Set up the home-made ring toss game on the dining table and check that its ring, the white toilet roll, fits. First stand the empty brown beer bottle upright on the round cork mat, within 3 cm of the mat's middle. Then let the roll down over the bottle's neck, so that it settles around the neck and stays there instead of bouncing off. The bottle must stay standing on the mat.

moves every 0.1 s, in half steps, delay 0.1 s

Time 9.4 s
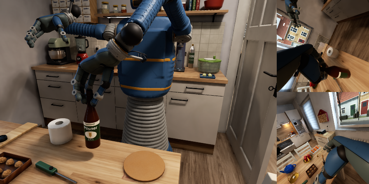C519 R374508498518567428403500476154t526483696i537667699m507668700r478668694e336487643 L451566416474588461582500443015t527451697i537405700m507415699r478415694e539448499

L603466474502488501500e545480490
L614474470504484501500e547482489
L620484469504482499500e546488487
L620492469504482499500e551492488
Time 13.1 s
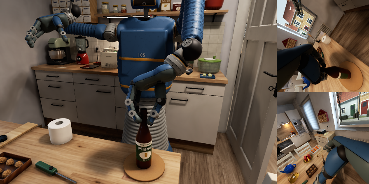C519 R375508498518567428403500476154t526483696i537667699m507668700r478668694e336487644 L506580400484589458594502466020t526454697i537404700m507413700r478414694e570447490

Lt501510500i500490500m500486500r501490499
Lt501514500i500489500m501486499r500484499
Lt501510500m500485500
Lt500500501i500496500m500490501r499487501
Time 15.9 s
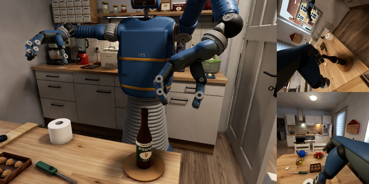C519 R382533485523578442440464429139t527494699i537657700m507660700r478660694e336496647 L541558393488589457598503479084t526480698i537370700m507370700r478369694e587433497

R519560470497448542500t500510501m500497500 L620500469499482498500
R519558470497448542500t500503500i500499500 L620500469499482498500
R519556470497450542500t499485497i500509498m500502500 L620498469499484498500e537530484
R519556472499450542500 L616498470499486498500
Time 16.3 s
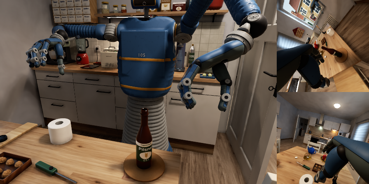C519 R385545479520584449478453415123t527505701i537651701m507657700r478660694e336495644 L562559387493589456599503489084t526480698i537370700m507370700r478369694e597435496

R519556472499450542500 L605498473499488498500
R519556472499450542500 L591498475499490498500
R517552472499452540500 L571498480499492498500
R515548473498454538500 L554498487499494498500
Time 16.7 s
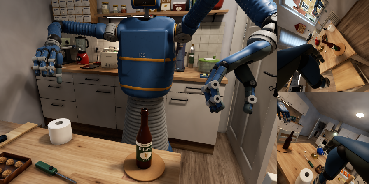C519 R388557474514588454519452414142t526491698i537659699m507658700r478660694e335486634 L580559382496590456600503496084t526480698i537370700m507370700r478369694e605439495

R513546473500456537500 L536498494e498522486
R514548475502458537500
R516554475502456539500
R517560472503454541500
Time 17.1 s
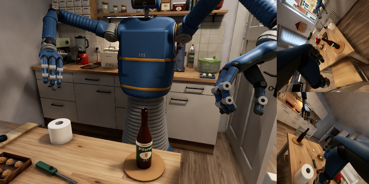C519 R391568468505590456556461427142t526491698i537659699m507659700r478660694e343462609 L586559380497590456600502498084t526480698i537370700m507370700r478369694e607441494

R521566469502452543500
R524570468502450543500
R526576466502450543500
R528582465502450543500e591488342
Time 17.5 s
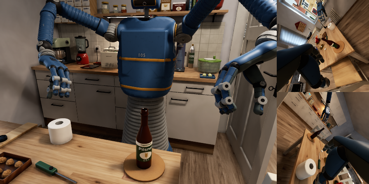C519 R394580462496590457584480449142t526491698i537659699m507659700r478660694e355453584 L586559380498590455600502498084t526480698i537370700m507370700r478369694e606441495

R525588464501454541500e589506351
R524588466500464531500e570530377
R521580469500476521500e547548406
R514564477e524556435
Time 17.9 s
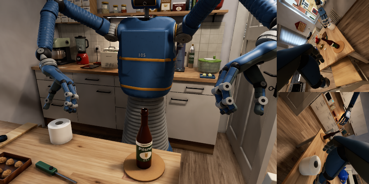C519 R397595456489589456596497471142t526491698i537659699m507659700r478660694e365453567 L587559380498590455600502498084t526480698i537370700m507370700r478369694e607440495

R508546485497498505500e510548460
R503522495
R500506500
hold
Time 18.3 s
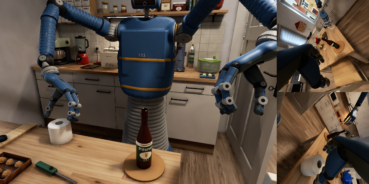C519 R399603453487589456596501474142t526491698i537659699m507659700r478660694e368460559 L586559380498590456600502498084t526480698i537370700m507370700r478369694e607440495

hold
hold
hold
hold
R497494505 L497494503
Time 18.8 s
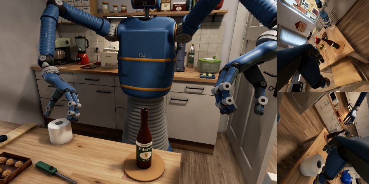C519 R399603453487588455596500473142t526491698i537659699m507659700r478660694e367460559 L587559380498590456600502498084t526480698i537370700m507370700r478369694e607440495

L495494504
R497494505
L495496504
hold
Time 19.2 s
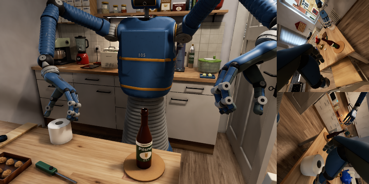C519 R399602453487588455596500473142t526491698i537659699m507659700r478660694e367460560 L586559380498590456600502498084t526480698i537370700m507370700r478369694e606440495

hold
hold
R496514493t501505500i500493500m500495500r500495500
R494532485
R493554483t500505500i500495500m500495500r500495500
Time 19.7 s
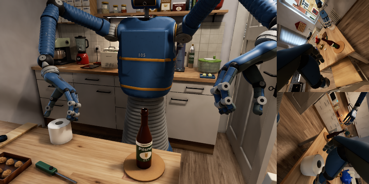C519 R399603453487588455596500473139t526492698i537656699m507657700r478658694e367460560 L586559380498590456600502498084t526480698i537370700m507370700r478369694e606440495

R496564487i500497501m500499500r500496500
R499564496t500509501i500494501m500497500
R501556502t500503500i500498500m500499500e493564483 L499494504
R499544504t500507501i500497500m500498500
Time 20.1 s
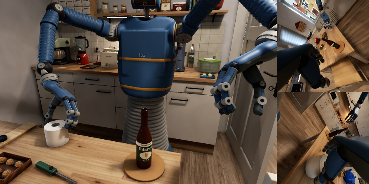C519 R398615450487589456596501473123t526501699i537648700m507652700r478652694e368471554 L586559380498590456600502498084t526480698i537370700m507370700r478369694e606440495

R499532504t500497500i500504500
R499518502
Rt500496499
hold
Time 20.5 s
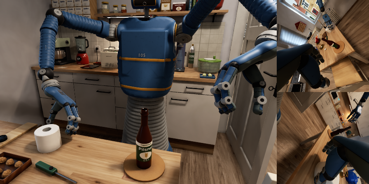C519 R398621450487589456596501473125t526500699i537651700m507651700r478652694e366476554 L586559380498590456600502498084t526480698i537370700m507370700r478369694e606440495

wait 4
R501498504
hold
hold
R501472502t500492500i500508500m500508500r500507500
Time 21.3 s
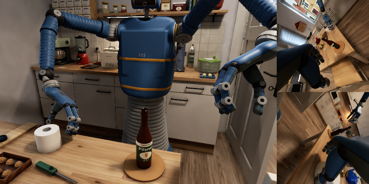C519 R398621450487588455596500473126t526499698i537651700m507651700r478652694e366476554 L586559380497590456600502498084t526480698i537370700m507370700r478369694e606440495

R501446502
R500416500
R498406499r500502500e528434496
R487412477
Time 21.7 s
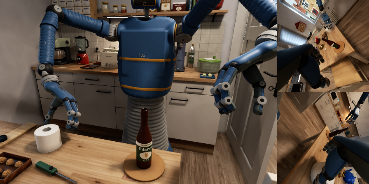C519 R398609450487588454596500473142t526491698i537659700m507659700r478659694e367467556 L586559380497590456600502498084t526480698i537370700m507370700r478369694e606440495

R475430453t500505500i500497500m500496500r500496500
R461464428m500495500
R459498418t500505500i500497500m500495500r500495500e555546429
R467540434t500503500i500497500m500496500r500496500e536578436
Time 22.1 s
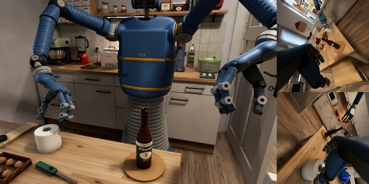C519 R393601439488589455596500474133t526496698i537656700m507654700r478655694e375464550 L586559380498590456600502498084t526480698i537370700m507370700r478369694e606440495

R479572462
R490582488t500501500i500497499
R496578499t500501500i500502500
R499562504t500507501i500499500m500498500
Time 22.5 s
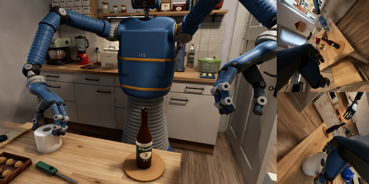C519 R390613434488589457596500474128t526498698i537652700m507652700r478652694e377473544 L586559380498590455600502498084t526480698i537370700m507370700r478369694e606440495

R501548504t500501500i500498500m500499500
R499528502t500498500
Rm500501500
R499500502
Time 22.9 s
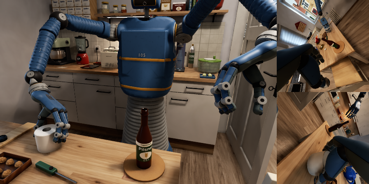C519 R390621433487589455596501473126t526499698i537651700m507651700r478652694e376481543 L586559380497590456600502498084t526480698i537370700m507370700r478369694e606440495

hold
hold
Rt500503500i500497500m500496500r500496500
Ri500496500m500495500r500495500
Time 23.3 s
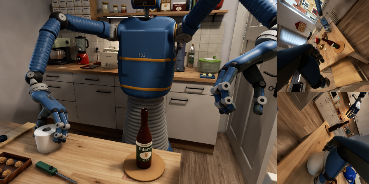C519 R390621434487588455596500473125t526499698i537650700m507650700r478651694e376481543 L586559380497590456600502498084t526480698i537370700m507370700r478369694e606440495

Rt500503500i500496500m500495500r500495500
Rt500503500i500496500m500495500r500495500
Rt500503500i500496500m500495500r500495500
Rt500503500i500496500m500495500r500495500
